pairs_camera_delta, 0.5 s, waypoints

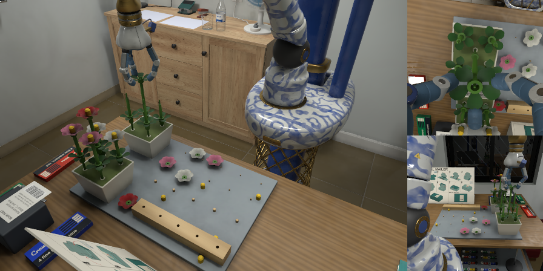R -186 -170 851, 1 80 60, 56 49 -66, 43, tips 0 -29 147, 25 15 147, -27 15 147. Base. Camera 1426, -1 -80 -60

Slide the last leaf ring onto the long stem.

position x=+0 y=+6 z=+3 grip=-15 thumb thumb_x=+0 thumb_y=+3 thumb_z=+0 index index_x=-4 index_y=-2 index_z=-1 middle middle_x=+3 middle_y=-1 middle_z=-1 | base forward=+0 left=+0 turn_left=+0.0
